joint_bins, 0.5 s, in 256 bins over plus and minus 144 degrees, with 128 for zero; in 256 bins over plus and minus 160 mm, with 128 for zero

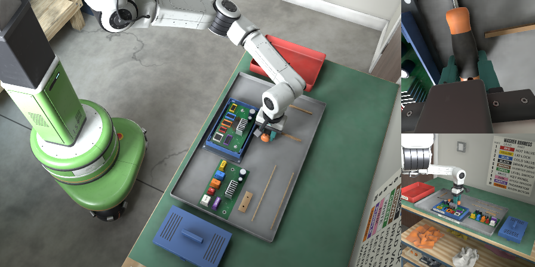R joints -42 66 96 79 -67 -80 -118, 832 -33 20, 0 1 -100, 98 -22 0, 31. Torso joints 521. Base. Camera 770 -751 1187, -13 49 -86, 97 24 -1

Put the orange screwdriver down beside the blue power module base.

128 128 128 128 128 128 128 115 128 128 128 128
